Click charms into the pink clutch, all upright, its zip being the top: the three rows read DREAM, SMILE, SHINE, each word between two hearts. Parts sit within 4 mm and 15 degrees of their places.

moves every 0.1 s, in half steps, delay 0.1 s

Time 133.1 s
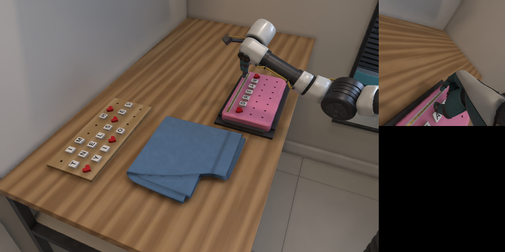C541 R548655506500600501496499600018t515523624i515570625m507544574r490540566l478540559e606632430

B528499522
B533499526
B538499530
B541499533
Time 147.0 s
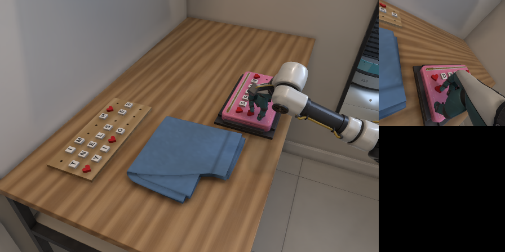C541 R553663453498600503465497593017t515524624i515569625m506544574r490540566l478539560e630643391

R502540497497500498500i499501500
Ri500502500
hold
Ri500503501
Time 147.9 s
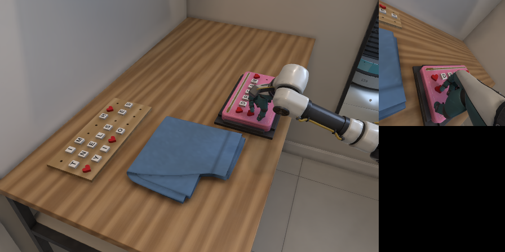C541 R553663453498600503464497593017t515524624i515569626m506544574r490540566l478539560e630643392

R479452495498484499500i500499499
R469466495500476500500i500498499
R461478499500470500500
R454488501500466500500
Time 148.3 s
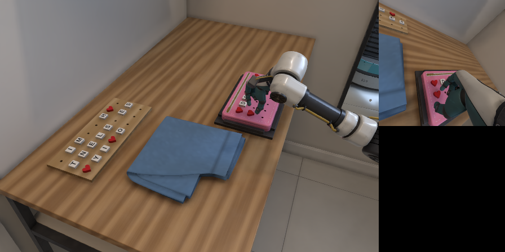C541 R549656453499600501456499590018t515524624i515571626m506544575r490540566l478539560e624640392

R449494502500462500500
R449496502500462500500
R452496502502464501500
R457496501502468501500
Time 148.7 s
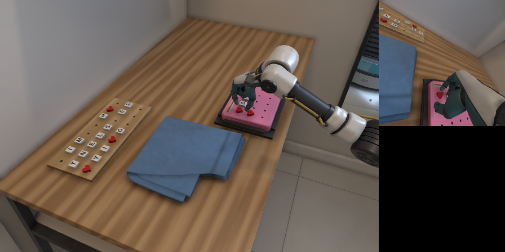C541 R539655454500600500435500576018t515524624i515570625m506544575r490540566l478539560e615637389

R464496498502472501500
R473494500502478501500
R484496498502486501500
R494496498
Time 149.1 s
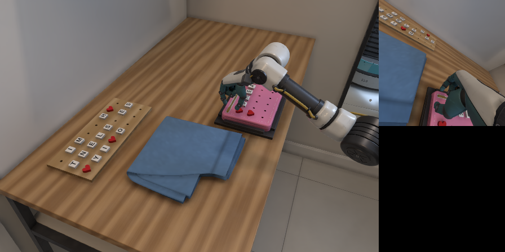C541 R531655455499600501421499561018t515524624i515570625m506544575r490540566l478539560e606631387

R501496498500498500500
hold
R502496497
hold
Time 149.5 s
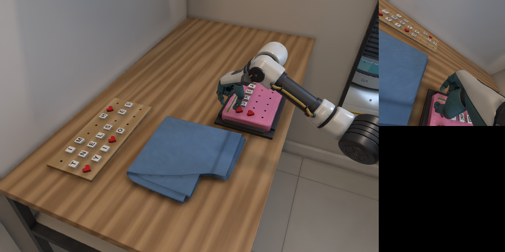C541 R530655455499600501420499560018t515524624i515570625m506544575r490540566l478539560e605631387

hold
hold
hold
R504496495
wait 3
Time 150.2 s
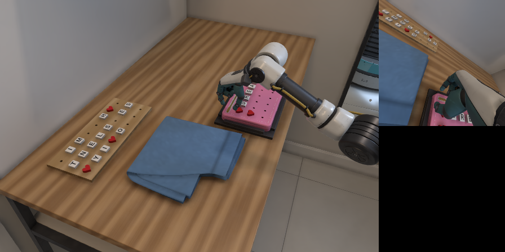C541 R531655454499600501420499560018t515524624i515570625m506544575r490540566l478539560e606631387

B502498501
B507492505
B514483511
R498502503 B521473516
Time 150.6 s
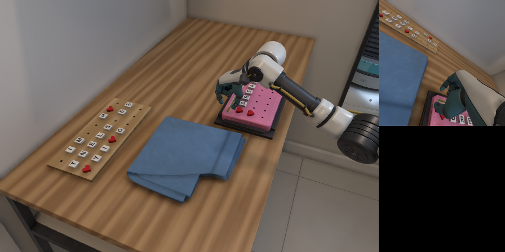C541 R528654455499600501419498559018t515524624i515570625m506544574r490540566l478539560e604631388

B528465521
B534459525
B538454528
B541451530
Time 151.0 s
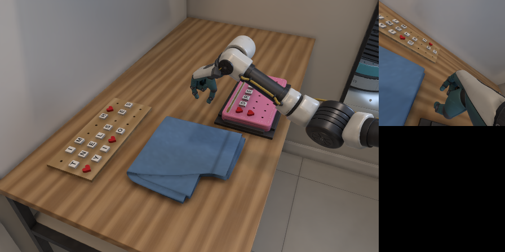C541 R506655465499600501415499553018t515524624i515570625m506544574r490540566l478539560e588631400

B543449532
B543449532
B541450531
B539454529
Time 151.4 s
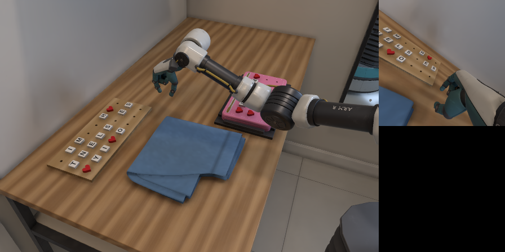C541 R469656475499600500410499544018t515524624i515570625m506544575r490540566l478539560e556631422

B534459526
B529465522
B522473517
B515482511
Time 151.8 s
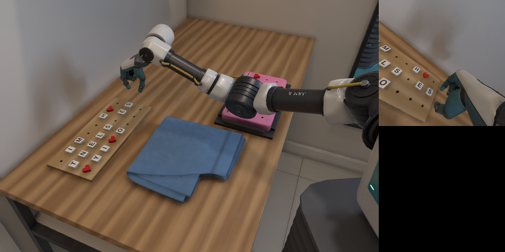C541 R448656479499600500408499539018t515524624i515570625m506544575r490540566l478539560e539632430

B508490506
hold
hold
hold
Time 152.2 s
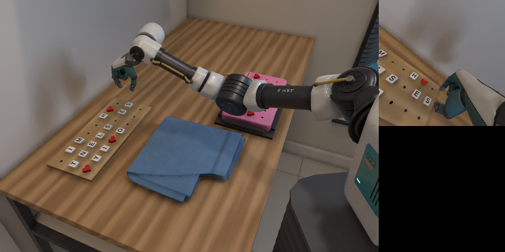C541 R443655480499600501407499537018t515524624i515570625m506544574r490540566l478539560e533632434

hold
hold
hold
hold
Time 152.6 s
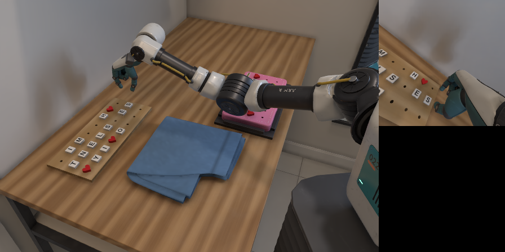C541 R443655480499600500407499537018t515524624i515570625m506544575r490540566l478539560e533631433

hold
hold
hold
R502500497
R502524494
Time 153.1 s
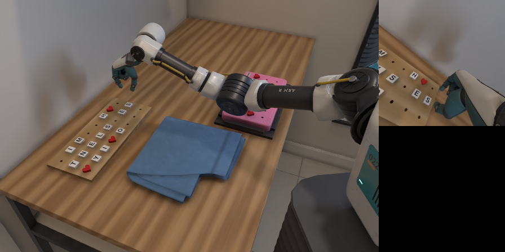C541 R443655480499600501407499537018t515524624i515570625m506544575r490540566l478539560e533631433

R502552494
R502570494
R502570494
R504556495
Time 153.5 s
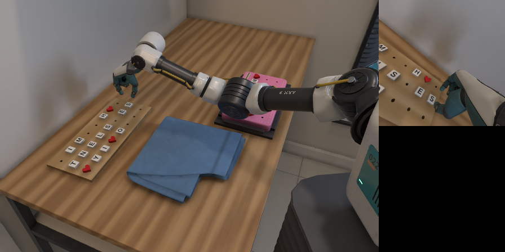C541 R443666479499600501407499537018t515524624i515570625m506544574r490540566l478539560e535636432

R504534495
R504514498
R502506497
hold
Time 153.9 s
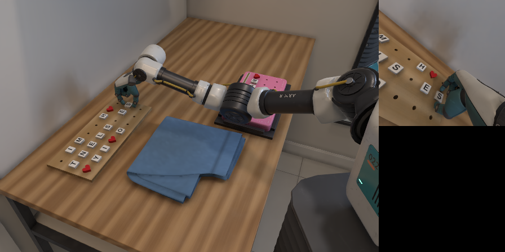C541 R443673479499600500407499537018t515524624i515570625m506544574r490540566l478539560e535638432

hold
Rt500503501i500495500
hold
R504498498t500504500i500495500
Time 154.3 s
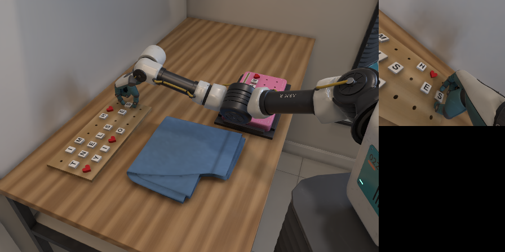C541 R443673479499600501407499537017t515524624i515569625m506544574r490540566l478539560e535638432

Rt500506500i500495500
Rt500507500i500495500
Ri500499500
Rt500507499
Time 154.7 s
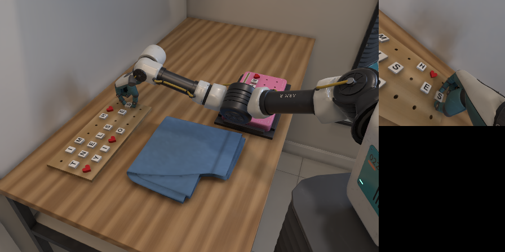C541 R443673479499600500407499537011t515528625i515564626m506544574r490540566l478539560e535638432

Rt501506498i501493498m500500499l501500499
Rt501510497i502488497m500500497r500500498l501500497
Rt501510497i502488497r500500497
Rm500500497r500500497l501500497
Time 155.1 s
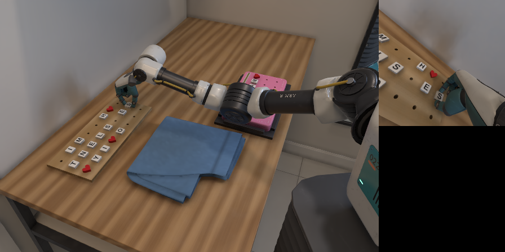C541 R443673479499600500407499537010t515529625i515564626m506544573r490540565l479539559e535638432

Rm500500497r500500497l501501497
Rm500500497r500500497
Rm500500497r500500497l500500498
Rm500500497r500501497l500500498
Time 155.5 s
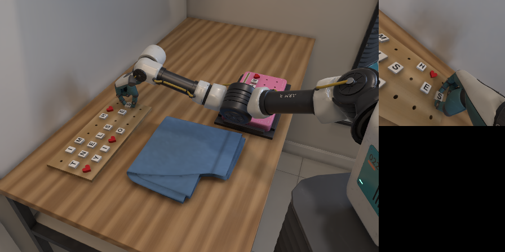C541 R443673479499600500407499537010t515529625i516563626m506544569r490540561l479540555e535638432

R502498497
R502496497m500500497r500501497l500501498
R502488497
R504480498m500500497r500501498
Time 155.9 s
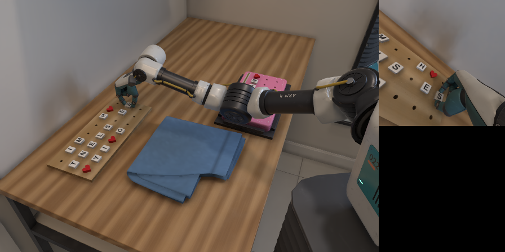C541 R443673479499600500407499537010t515529625i516563626m506544566r490541558l479540552e535638432

R504464498i501490497l500501499
R507452498
R516442495500496500500m500501499r499501499l500501499
R532440491500492500500
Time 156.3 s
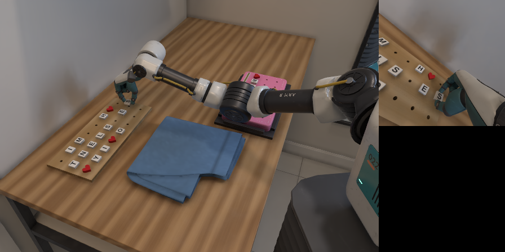C541 R443668479499600501407499537010t515529625i515563626m506544564r490542556l478541551e535637433

R554446487500486500500
R568454485500482500500
R565464483500482500500
R548474485498486499500
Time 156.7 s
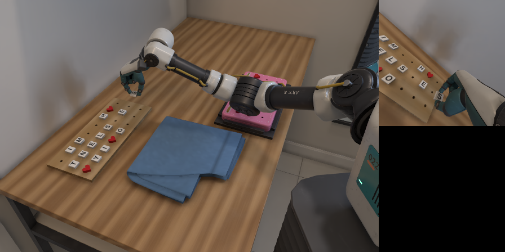C541 R453657477499600501404498528010t515529625i515563626m506545563r490543556l478542551e550637445

R527486490
hold
hold
hold
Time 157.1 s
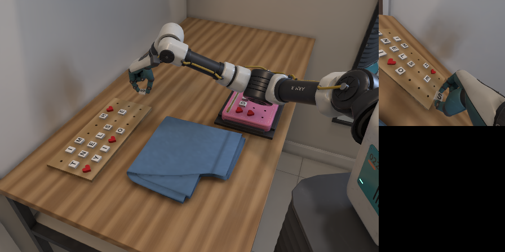C541 R457655475499600501403499523010t515529625i515563626m506545563r490543556l478542551e554635449

hold
R504494498
hold
B495502498
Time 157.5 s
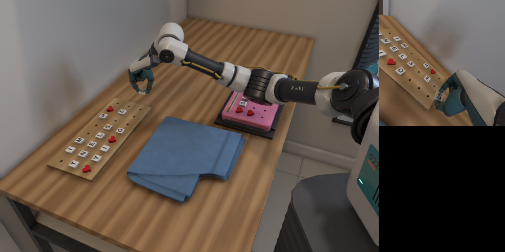C541 R457655475499600500403499524010t515529625i515563626m506545563r490543556l478542551e554635449

B485507495
B474512491
B464517487
B455521484
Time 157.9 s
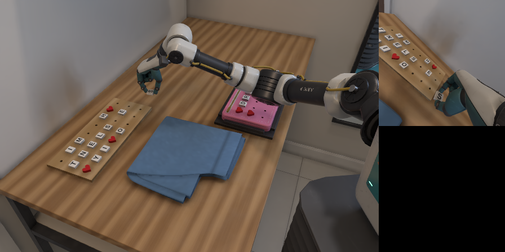C541 R471655475500600500403500526010t515529625i515563626m506545563r490543556l478542551e568635447

B449525482
B445527480
Rt502510497r500501500 B441529479
B440529479
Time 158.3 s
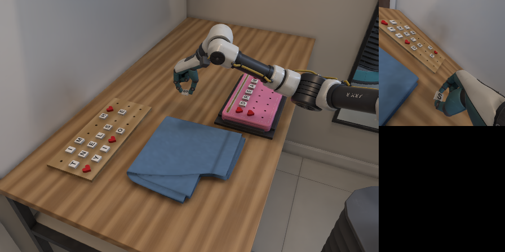C541 R503655474499600500405499531010t515529625i515563626m506545563r490543556l478542551e598635440

B441528479
B445526480
B449525481
B456521484
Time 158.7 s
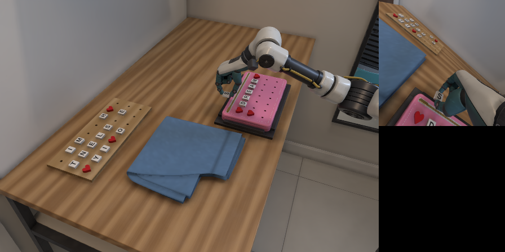C541 R534655471499600500407499537010t516529624i515563626m506545563r490543556l478542551e622635433

B464517487
B473513490
B484508494
hold
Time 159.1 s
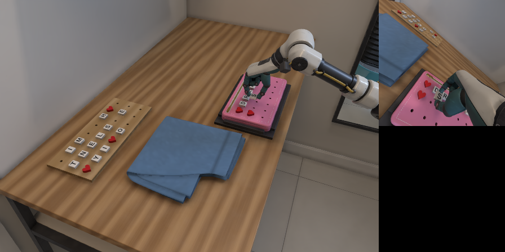C541 R554654468499600500408499540010t516529624i515563626m506545563r490543556l478542551e642635426

hold
hold
hold
hold
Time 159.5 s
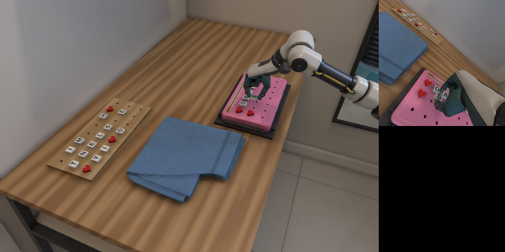C541 R553656468500600500408500540010t516529624i515563626m506545563r490543556l478542551e644635425

hold
hold
hold
hold
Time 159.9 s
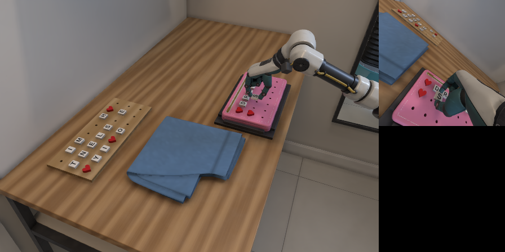C541 R554655468499600500408499540010t516529624i515563626m506545563r490543556l478542551e644635425

hold
hold
R507518498500498503500
R510540497502494504500
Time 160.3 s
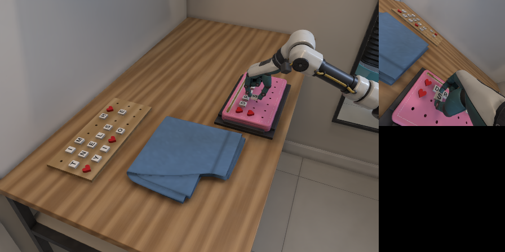C541 R554655468499600500408499540010t516529624i515563626m506545563r490543556l478542551e644635425

R510540497
R504520498
R500506497
hold
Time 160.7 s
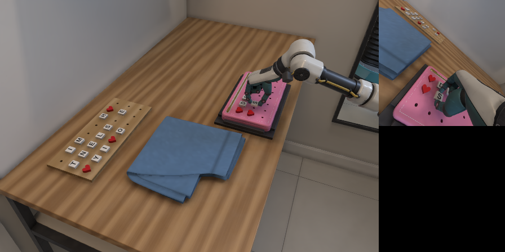C541 R554662468498600501407498538010t516529624i515563626m506545563r490543556l478542551e649636426

R502498497t500510498
R504496498
hold
hold
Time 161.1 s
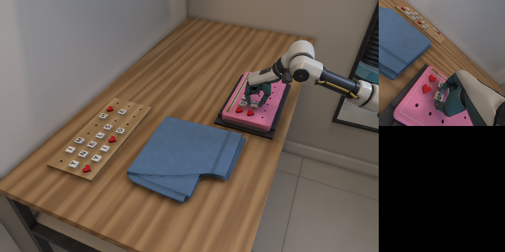C541 R554663468498600501407497538010t515529625i515563626m506545563r490543556l478542551e649637426

hold
R501498498
R503500500
R503504500
R504506498502502501500
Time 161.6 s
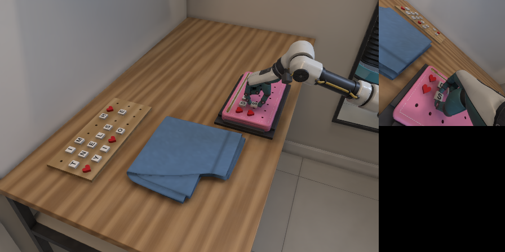C541 R554663468498600501407497538010t515529625i515563626m506545563r490543556l478542551e649637426

R502506497
R502504497
hold
hold
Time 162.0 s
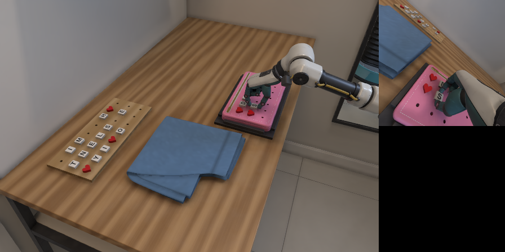C541 R554665468497600502408497538010t515529625i515563626m506545563r490543556l478542551e649638426

hold
Rt501505499i501495499
Rt500499500i500499500
Rt500498500i500502500
Rt500496500i500504500
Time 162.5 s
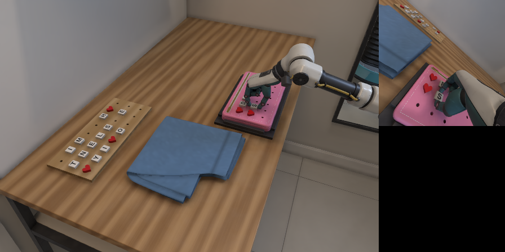C541 R554665468497600502408497538013t515527625i515564626m506545563r490543556l478542551e649638425

Rt500495500i500507500m500500502r500499502l500499501
Rt500497500i500505500m500498506r500500504l501497503
Rm500498507r500499504l501498505
R501496498i499503500m500499507r500497504
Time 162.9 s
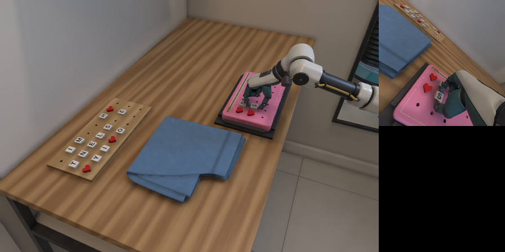C541 R555665468497600502408497538017t515523625i516568625m506543568r490543559l478539554e650638426

Ri499503500m500499504r500497504l500500502
Ri499504500m500500502r500499504l500501503
R501488498m500500502r500501503
R501476498r500500502l500500502
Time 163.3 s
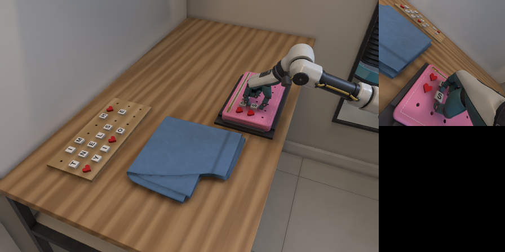C541 R555665468497600502408497538017t515523625i515569625m506543572r490540564l478540557e649638425

R510470497500500500500i499504501m500501502r500500502l500500501
R523476492497500498500i499500500
R534488490i500498500l501500501
R533496489
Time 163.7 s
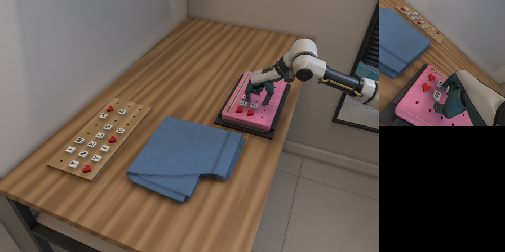C541 R557661467498600501408498538020t515523625i514572626m507544574r490540566l478540558e651635427

R524502491
Rl500499501
hold
hold
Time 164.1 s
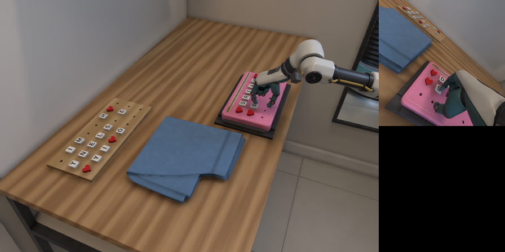C541 R561662466498600500408498538019t515523625i515570626m507544574r490540566l479539560e659629431

hold
R502510497
R504526498
R504534498
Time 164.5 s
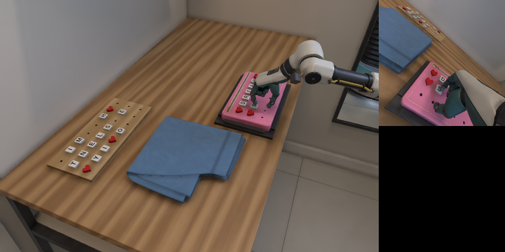C541 R560663466497600501408497538018t515523625i515569625m507544574r490540566l478539560e659630431

R504538498500500497500
R506540499
R506538499
Ri500502501
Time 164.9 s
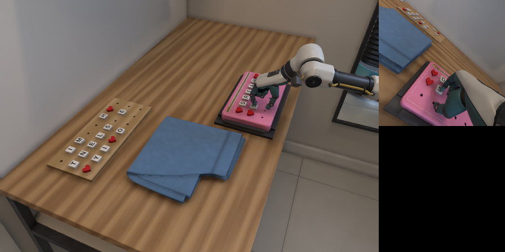C541 R560664466495600502408495538018t515523625i515569624m507544574r490540566l478539560e659631431

R507536498
Ri500503502
R507516498
R507484498
R498462496496502492500i500503502
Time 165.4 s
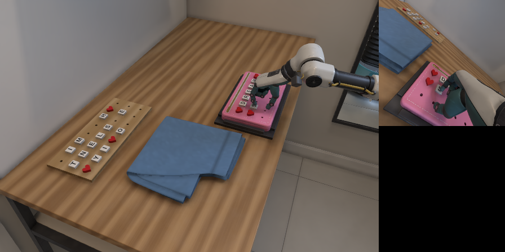C541 R560663466496600501408496538018t515523625i515569625m507544574r490540566l478539560e660631431

R480450493499506494500i500502501
R461454486501514498500i500499500
R440468481501520498500i500498499
R423480480500524500500
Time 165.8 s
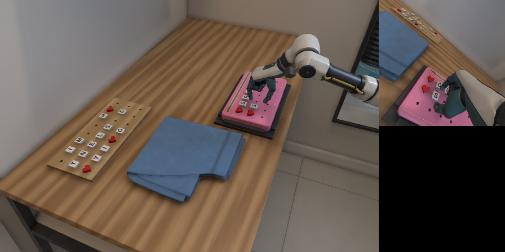C541 R555656466498600501410498544019t515523625i515571627m507544574r490540566l478539560e651634428

R409490478500526500500
R408496480501528498500
R415498480501528498500
R429496482503524500500
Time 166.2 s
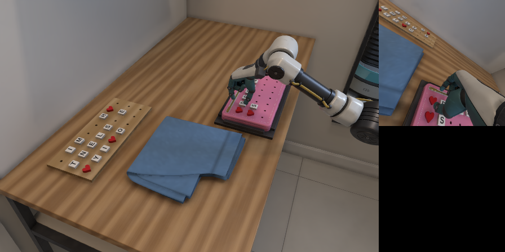C541 R538655462499600500419500559019t515523625i515570626m507544574r490540566l478539560e624639412

R445496487503518500500
R466496492503512500500
R486496495
hold
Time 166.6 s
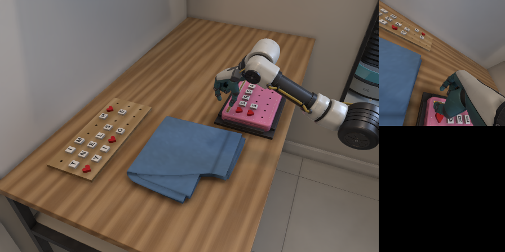C541 R527655460500600501426500567019t515523625i515570626m507544574r490540566l478539560e609633401

hold
hold
B501499501
B506497504
